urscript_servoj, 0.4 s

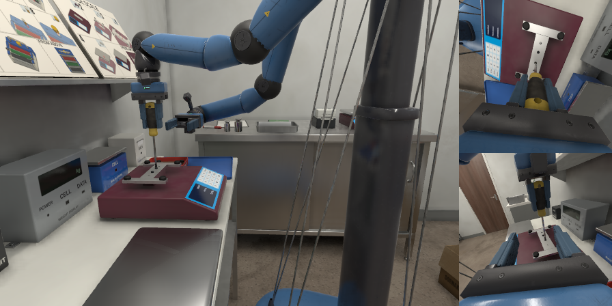R joints 38 8 67 83 -103 74, 472 -252 211, 41 91 -6, 91 -41 1, 70. L joints -37 41 58 0 -99 -64, 548 -136 238, 0 0 -100, 98 -19 0, 31. Torso joints 831. Base. Camera 463 740 363, -16 -96 -25, -99 17 -1
servoj([0.6719, 0.1418, 1.1689, 1.4493, -1.7996, 1.2843]) # right
rq_move(66) # right
servoj([-0.6425, 0.7206, 1.0100, 0.0048, -1.7327, -1.1156]) # left
rq_move(170) # left
set_torso([0.831])
set_base([0.000, 0.000, 0.0000])

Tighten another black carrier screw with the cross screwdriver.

servoj([0.6717, 0.1431, 1.1673, 1.4493, -1.7993, 1.2847]) # right
servoj([-0.6438, 0.7099, 1.0276, 0.0028, -1.7318, -1.2280]) # left
rq_move(255) # left
set_base([0.000, 0.000, -0.0001])
